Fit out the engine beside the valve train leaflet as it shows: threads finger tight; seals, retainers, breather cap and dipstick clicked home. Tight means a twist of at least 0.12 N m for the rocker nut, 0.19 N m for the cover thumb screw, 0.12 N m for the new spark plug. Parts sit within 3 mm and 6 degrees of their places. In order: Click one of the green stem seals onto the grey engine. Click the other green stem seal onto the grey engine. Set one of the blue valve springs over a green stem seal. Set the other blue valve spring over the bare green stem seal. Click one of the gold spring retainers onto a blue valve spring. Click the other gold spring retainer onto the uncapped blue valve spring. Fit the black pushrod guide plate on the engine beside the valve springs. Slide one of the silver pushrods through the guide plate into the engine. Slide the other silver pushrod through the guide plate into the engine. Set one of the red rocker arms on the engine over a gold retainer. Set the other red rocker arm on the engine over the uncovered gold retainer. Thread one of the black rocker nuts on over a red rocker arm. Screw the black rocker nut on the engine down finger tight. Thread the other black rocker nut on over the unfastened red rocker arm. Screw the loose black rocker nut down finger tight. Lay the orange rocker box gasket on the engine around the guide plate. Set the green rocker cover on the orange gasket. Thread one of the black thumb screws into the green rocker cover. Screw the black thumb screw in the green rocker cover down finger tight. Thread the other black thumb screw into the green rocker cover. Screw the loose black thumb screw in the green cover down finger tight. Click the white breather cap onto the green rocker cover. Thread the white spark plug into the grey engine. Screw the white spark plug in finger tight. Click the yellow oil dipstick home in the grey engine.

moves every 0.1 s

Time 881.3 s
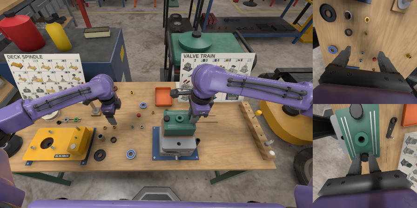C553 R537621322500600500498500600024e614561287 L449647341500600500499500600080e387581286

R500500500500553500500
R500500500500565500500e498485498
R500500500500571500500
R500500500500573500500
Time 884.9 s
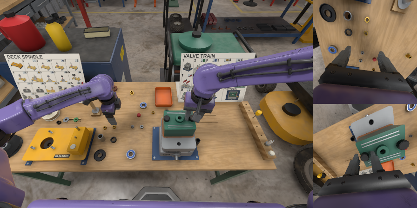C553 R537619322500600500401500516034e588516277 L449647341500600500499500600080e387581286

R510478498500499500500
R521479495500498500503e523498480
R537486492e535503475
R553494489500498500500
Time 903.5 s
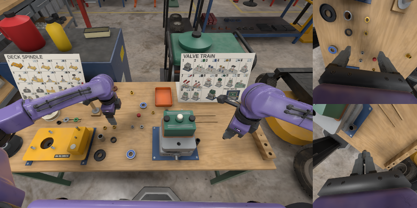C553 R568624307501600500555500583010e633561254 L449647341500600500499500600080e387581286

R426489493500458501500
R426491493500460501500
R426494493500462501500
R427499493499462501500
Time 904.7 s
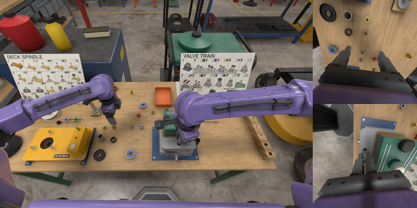C553 R525628303500600500469500595010e606555293 L449647341500600500499500600080e387581286

hold
hold
hold
R500501501
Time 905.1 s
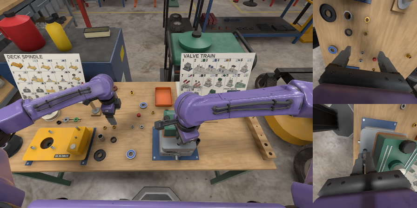C553 R525628303500600500469500595010e606556293 L449647341500600500499500600080e387581286

R500503501
R500505501
R500506501
R500506501
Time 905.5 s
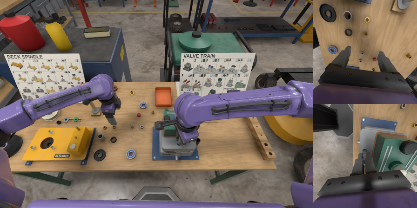C553 R525630303500600500469500595010e606556293 L449647341500600500499500600080e387581286

R500505500
hold
hold
hold
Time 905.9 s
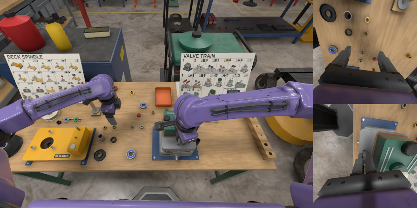C553 R525631303500600500469500595010e606557293 L449647341500600500499500600080e387581286

R500501500
hold
hold
R500502500
R501503500500504500500
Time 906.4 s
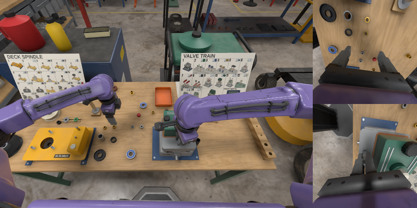C553 R525631303500600500469500595010e606557293 L449647341500600500499500600080e387581286

R501503500500522500500e500499500
R500502500500544500500
R500501501500562500500
R500501501500570500500e495482499
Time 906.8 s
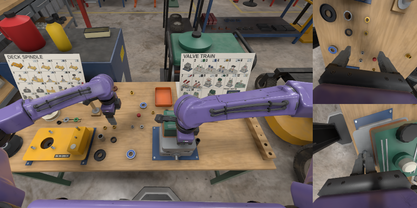C553 R525632303500600500514500599010e605555293 L449647341500600500499500600080e387581286

R500501501500573500500
R500501501500574500500
R500501501500575500500e493478497
R500501501500575500500
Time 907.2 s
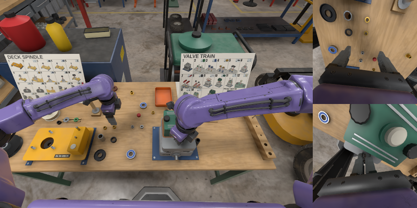C553 R525632303500600500581500559010e603549293 L449647341500600500499500600080e387581286

R500501501500575500500e491479497
R500501501500575500500
R500501501500575500500e489478496
R500501501500575500500
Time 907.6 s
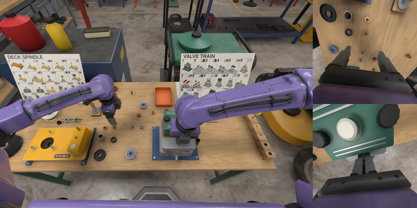C553 R525632303500600500598500482010e600542292 L449647341500600500499500600080e387581287

R500501501500575500500e486476494
R500501501500574500500
R500501501500574500500e482474493
R500501501500574500500
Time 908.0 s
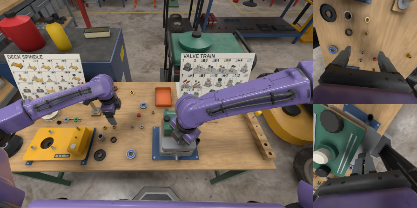C553 R525632303500600500556500417010e595533290 L449647341500600500499500600080e387581286

R500501501500575500500e478473491
R500500501500575500500
R500500501500575500500e474473489
R500500501500575500500
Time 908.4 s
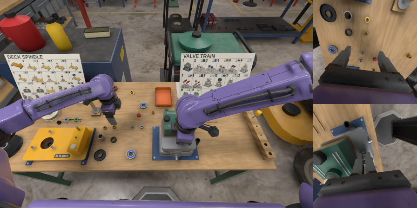C553 R525632303500600500478500402010e588525286 L449647341500600500499500600080e387581286

R500500501500575500500
R500500501500575500500e466474484
R500500501500575500500
R500500501500575500500
